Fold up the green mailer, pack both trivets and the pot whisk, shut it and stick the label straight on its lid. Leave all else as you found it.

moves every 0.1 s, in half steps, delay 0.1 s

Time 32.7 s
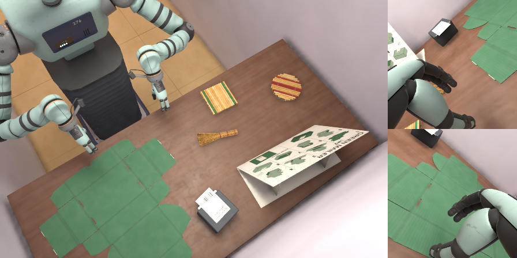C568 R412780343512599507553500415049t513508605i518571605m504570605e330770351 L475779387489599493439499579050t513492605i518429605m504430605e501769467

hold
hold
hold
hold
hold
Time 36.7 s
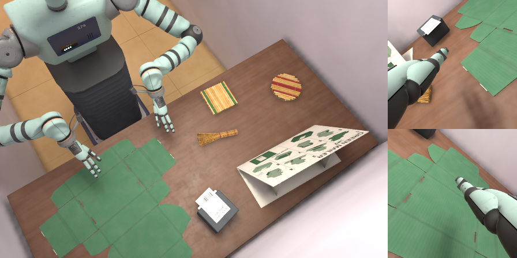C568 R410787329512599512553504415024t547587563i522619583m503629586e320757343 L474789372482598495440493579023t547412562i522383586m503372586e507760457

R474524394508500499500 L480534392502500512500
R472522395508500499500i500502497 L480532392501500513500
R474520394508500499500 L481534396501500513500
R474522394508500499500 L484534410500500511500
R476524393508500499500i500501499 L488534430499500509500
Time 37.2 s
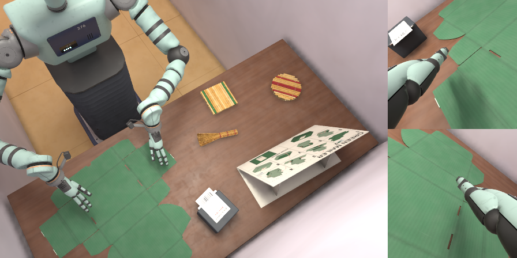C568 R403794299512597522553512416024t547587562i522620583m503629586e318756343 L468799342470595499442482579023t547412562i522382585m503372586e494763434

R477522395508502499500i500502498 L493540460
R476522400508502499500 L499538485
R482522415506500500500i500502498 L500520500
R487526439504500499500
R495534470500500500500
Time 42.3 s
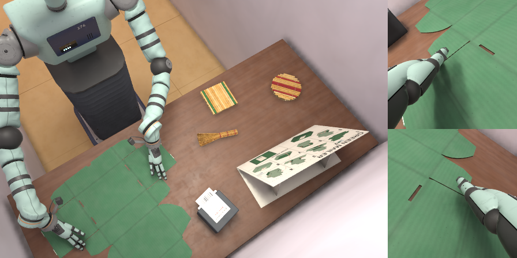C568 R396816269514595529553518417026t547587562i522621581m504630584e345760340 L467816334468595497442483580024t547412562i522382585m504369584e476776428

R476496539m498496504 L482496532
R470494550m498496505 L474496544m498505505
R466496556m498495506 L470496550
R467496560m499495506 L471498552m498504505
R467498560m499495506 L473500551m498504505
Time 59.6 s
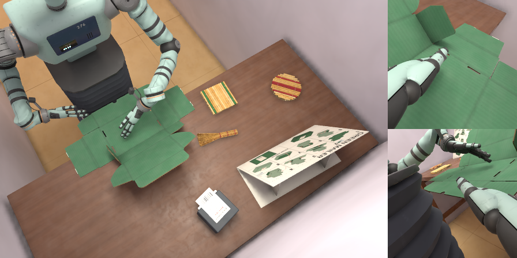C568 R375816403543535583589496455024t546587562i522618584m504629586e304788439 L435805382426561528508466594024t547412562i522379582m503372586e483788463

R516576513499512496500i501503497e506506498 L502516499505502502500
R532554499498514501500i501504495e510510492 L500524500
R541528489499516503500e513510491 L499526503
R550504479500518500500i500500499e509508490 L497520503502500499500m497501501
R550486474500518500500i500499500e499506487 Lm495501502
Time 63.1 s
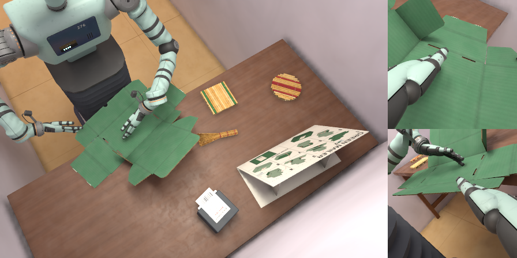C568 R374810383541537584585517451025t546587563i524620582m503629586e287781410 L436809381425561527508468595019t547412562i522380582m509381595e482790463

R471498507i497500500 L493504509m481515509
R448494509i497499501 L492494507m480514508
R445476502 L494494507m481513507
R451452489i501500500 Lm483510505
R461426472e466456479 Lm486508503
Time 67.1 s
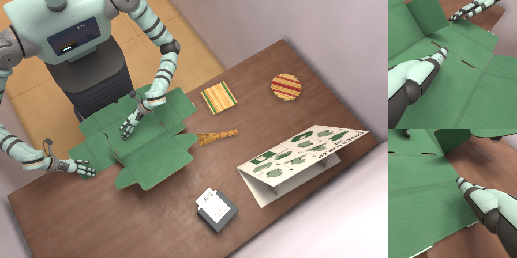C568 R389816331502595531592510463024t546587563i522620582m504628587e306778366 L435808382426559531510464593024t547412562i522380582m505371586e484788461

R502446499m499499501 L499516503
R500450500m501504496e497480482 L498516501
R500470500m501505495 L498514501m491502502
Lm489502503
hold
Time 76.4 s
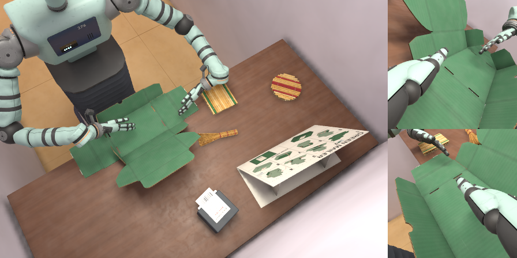C568 R431797379496557582590537479025t546587563i522621581m503629586e338778352 L497802409407533517510480597024t547412562i522380582m504372586e499776484

R520530514 L532502443501490497500
R504530505 L520500456499492498500
R499532503 L508498476
R499532503
R498532501
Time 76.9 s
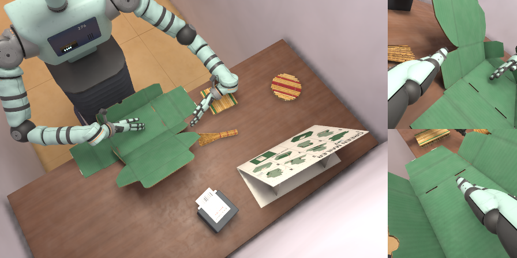C568 R437806382495558581590538479025t546587563i522621581m503629586e345782356 L506804397406533510503480598024t547412562i522380582m504371586e501773469

R498530501
R499522503m496499502
R499514503m491498503
Ri499500500m488497504
Rm486497505
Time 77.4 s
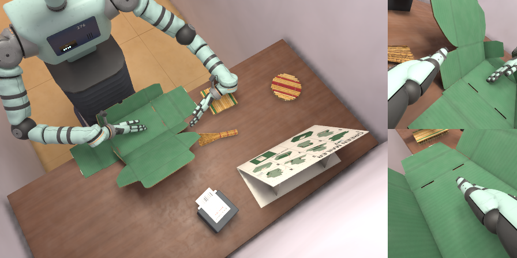C568 R437811382497560580591534478026t546587563i524620582m516631582e344784359 L506803397406533510503480598024t547412562i522380582m504371586e501773469

Rm484498504
Rm483497505
Rm481496506 L499498498
Rm480496506
Rm479495507
Ri499501499m478494507
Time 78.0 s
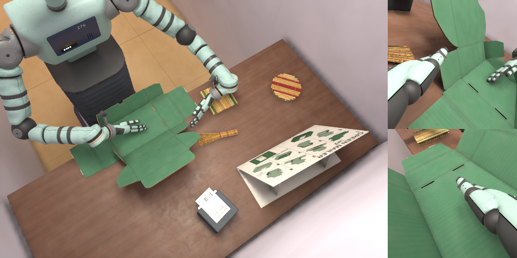C568 R437811382498560580592533478026t546587563i523620582m515631582e344784359 L506804396406533510503480598024t547412562i522380582m504371586e501773469

Rm477494506
Ri499500500m477494506
Ri499498501m476493506 L504508494503496501500
Rm475492507 L512524482503490503500
Ri500501499m474492507 L510530475503494503500
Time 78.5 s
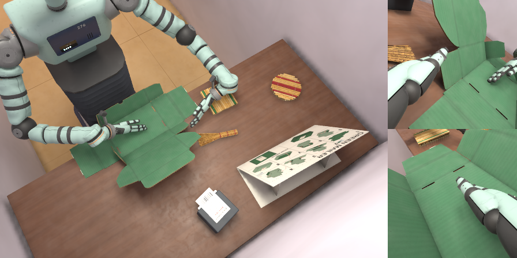C568 R438811382498560580592532478025t546587563i523620582m513631583e344785359 L506805396406533509502479598024t547412562i522380582m504371586e501774468

Rm474490508 L495522470503506501500
Rm473490508 L484510470502516499500
Rm472490507 L478502472500524500500
Rm472489508 L474496495500522500500e489496461
Rm471489508 L474486532e493530548
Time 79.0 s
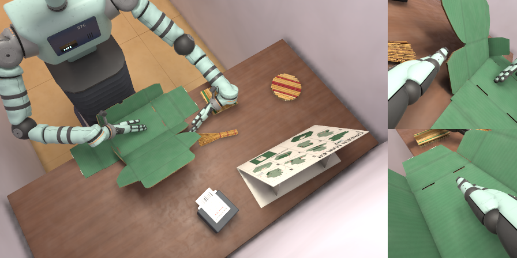C568 R438811382498560580592532478026t546587563i523621581m512630584e344785359 L505810388406530517510478597024t547412562i522380582m504371586e499770451

Rm469488508 L466470552
Rm469487508 L449450552
Rm469488507 L426448531501496502500
Rm470487508 L405462504501490502500i501500500
Rm470486509 L400484480499482503500i503500500
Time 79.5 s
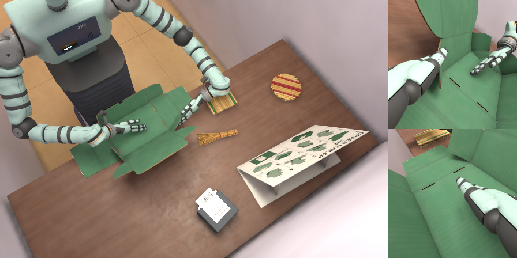C568 R438811382498561580592531478026t546587563i523621581m511630584e344785359 L492802398407532520513477596024t547412562i521379581m504371586e497779472

L407506459499478503500e441552514
L427518449499478503500e441548493
L452522452500480500500i499500500
Rm470485510 L484510480500490500500i499500500
L517486521500508500500
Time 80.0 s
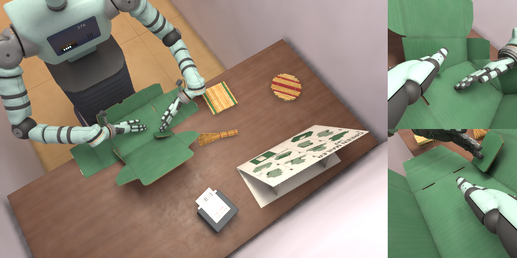C568 R438811382498560580592531478026t546587563i523621581m511630584e344785359 L471803388405531502495477597024t547412562i523379581m504372586e484790477

L543474546500520500500m499500500
Rm470484511 L561476547500524500500
L568486542500520500500
L567496536500516500500
Rm470484511 L539506545500506500500e512486515
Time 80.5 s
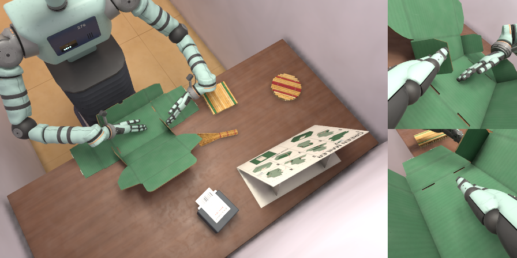C568 R438811382498561580592531478025t546587563i523621581m511630584e344785359 L483800397406531515508478597024t547412562i522379581m503372586e493783478

L492512567499494498500e477514569
Rm470484511 L456514592497484497500e449526614
L445516609497478497500e430522634
Rm470484510 L456512613499476498500e420508632
L476502610500474500500e421492618
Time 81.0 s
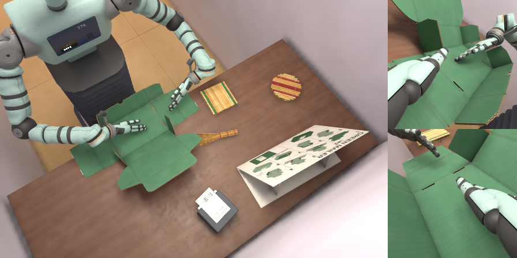C568 R438811382498561580593531478025t546587563i523621581m511630585e344785359 L481803418406534507500479598024t547412562i522379581m503372586e485785501

L479496600501478502500
Rm471483511 L462496590501486502500
L453498574501492502500
Rm471483511 L457498555501496502500e439486547
L471498535500498500500e459492527
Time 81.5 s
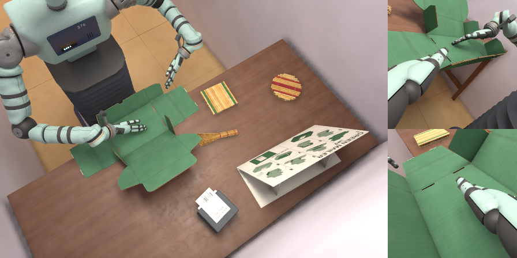C568 R438811382499561580592531478025t546587563i523621581m511629584e344784359 L471804444406534490483479596024t547412562i522379581m503372586e464780528

Rm471482512 L486498514
hold
hold
hold
Rm471482512
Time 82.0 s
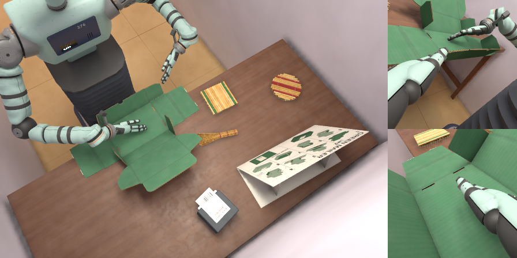C568 R438811382499561580592531478025t546587563i523621581m511629585e344785359 L468804449406534489482479596024t547412562i522379581m503372586e458779532

Rm471481513
L497498497
hold
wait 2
L493514494497502497500
Rm471481513 L483530489495504493500
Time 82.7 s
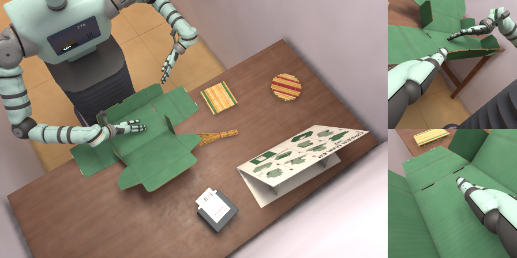C568 R438811381499561579592531478025t546587563i523621581m511629585e344785359 L467804448406534489482479596024t547412562i522379581m503372586e459779531

L465522477495502493500
L455506466499502496500
L476494466499504498500
L509484467499510498500e534514472
L536478454496522495500
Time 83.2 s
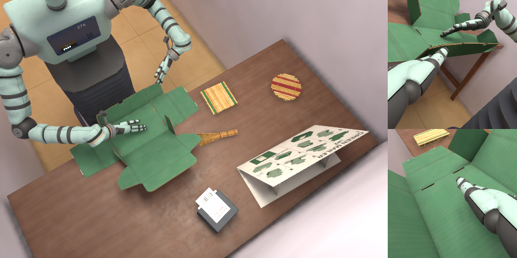C568 R438811381499561580593531478025t546587563i523621581m511629585e344785359 L460808442408537491484483597024t547412562i522379581m503372586e455784527

L547474437493534492500
Rm471480513 L534478427492540490500
L514488424492538490500
L491498431493536492500i501499499m502499499e551510405
L474506444493536492500e529514414
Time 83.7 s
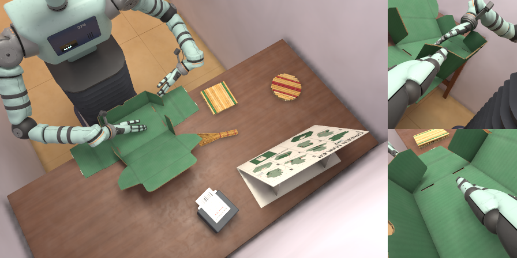C568 R438811381499561579592531478025t546587563i523621581m511628586e344785359 L469804426412543518514489598023t547412562i522380582m503373587e480785507

L460516462493538494500
L452522480494538496500i500501500m501498498
L460520496495532498500
L472514506497522499500
L484506508499512498500
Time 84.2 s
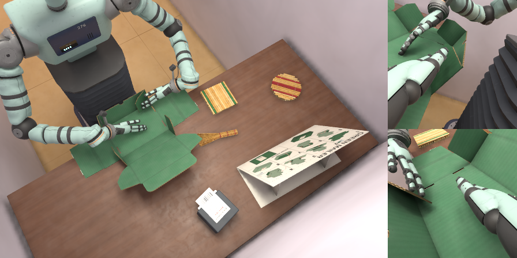C568 R438811381499561580593531478025t546587563i523621581m511628586e344785359 L460809418424548544547493588025t547412562i523380581m504370585e485788489

hold
L498498501i500500501m500501501
Lm499501501
L502496499500498500500
L514488497503486501500m499501502
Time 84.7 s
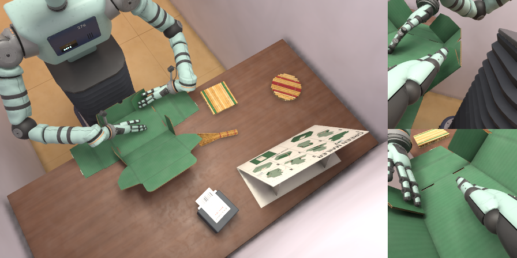C568 R438811381499561580592531478025t546587563i523621581m511629586e344785359 L458810419427549548551493586025t547412562i523380581m504370584e485788488

L528478500503474501500
L542472514503462503500i500500499e487496550
L547472533506452504500m500501501e477494573
L529470559512448510500m500499499e460486603
L507470579517446517500m500498498e439482620
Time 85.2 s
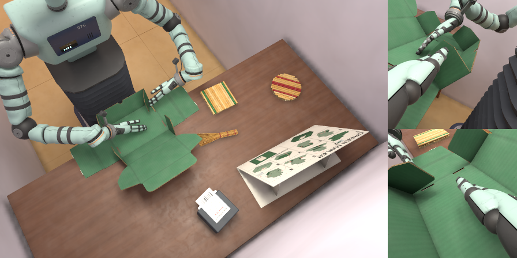C568 R438811381499561580593531478025t546587563i523621581m511629586e344785359 L467805421415546526525491596024t547412562i523380582m503371586e483786499

L493480578510448522500e414486610
L489498566500450523500i500500501e392496587
L497530559481446524500e361514556
L508560555466442524500e346528518
L512574547463442521500e366530485
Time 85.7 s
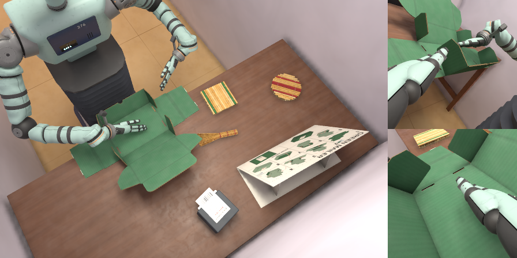C568 R438811381499561580592531478025t546587563i523621581m511629585e344785359 L467803439406527480477490597025t547412562i523380581m503371585e456785525

L513576534466450517500e403528465
L517576515480470510500i500500499e465528458
L522572496e515526460
L527546477500500500500
L531516463
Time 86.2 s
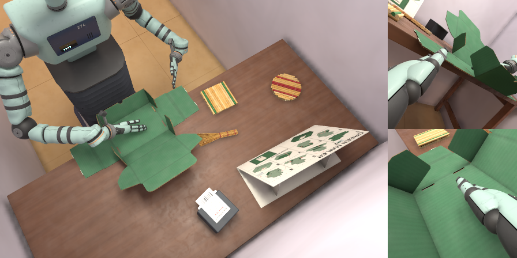C568 R438811381499561580592531478025t546587563i523621581m511629585e344785359 L473823445418506443444506582024t547412562i523380582m503371585e437793517

L527490464502502499500
L520468473504504499500i500500501
L512442487504508499500
L507420495506510498500
L499410492508514499500
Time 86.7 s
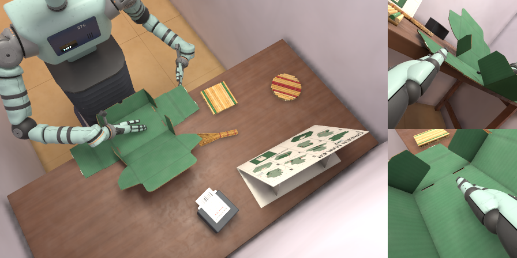C568 R438811381499561580593531478025t546587563i523621581m511629585e344785359 L479819438416508447447505585025t547412562i522380581m503371585e445794515

L491410487510518498500i501499499e534476528
L484414480511518496500e538478520
L477420474511518496500e543480516
L467426470511518496500i501499498e546482508
L461432466510518494500i502499498
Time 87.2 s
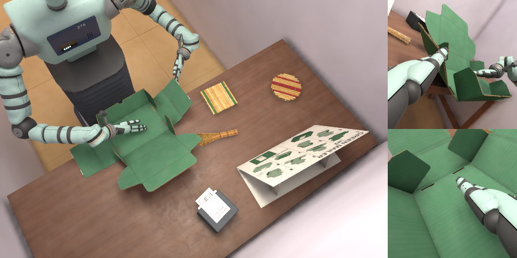C568 R438811381499561580592531478025t546587563i523621581m511629585e344785359 L476796434409516462461496592025t547412562i522380582m503371585e455787523

L455444462510518492500i502499499
L450456459509518490500
L453468460507514491500
L457478465505512492500i501500499e529506474
L463486471505510492500i500501500m501500500e524506474
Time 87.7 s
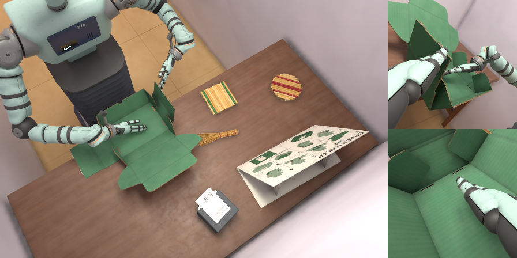C568 R438811381499561579592531478025t546587563i523621581m511628586e344785359 L464783425406526480476489597025t547412562i523378580m503371585e468784520

L472490478503508492500i499501501e520504479
L497498499499500498500e497502499
L526506522494492507500
L537514546492488512500m501500499
R493508505 L536522561490486512500m501500500
